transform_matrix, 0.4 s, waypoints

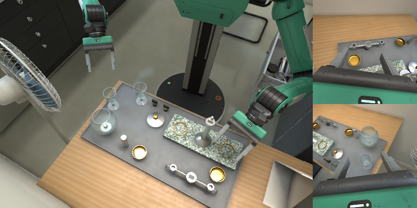R 545 -308 235, 66 37 -65, 50 -87 2, 82. L 678 239 198, 70 -36 -61, -45 -89 2, 82. Base. Camera 1035 120 925, -50 -20 -84, -36 93 0
right matrix: 0.561 0.496 0.662 0.545 0.335 -0.868 0.367 -0.308 0.757 0.016 -0.653 0.235; gripper: 0.082
left matrix: 0.557 -0.448 0.699 0.678 -0.260 -0.894 -0.365 0.239 0.788 0.021 -0.615 0.198; gripper: 0.082
base: 0.000 0.000 0.000

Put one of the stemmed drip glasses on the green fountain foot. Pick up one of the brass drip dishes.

right matrix: 0.553 0.589 0.590 0.564 0.408 -0.808 0.424 -0.285 0.727 0.006 -0.687 0.165
left matrix: 0.611 -0.303 0.731 0.697 -0.192 -0.953 -0.235 0.260 0.768 0.003 -0.641 0.070
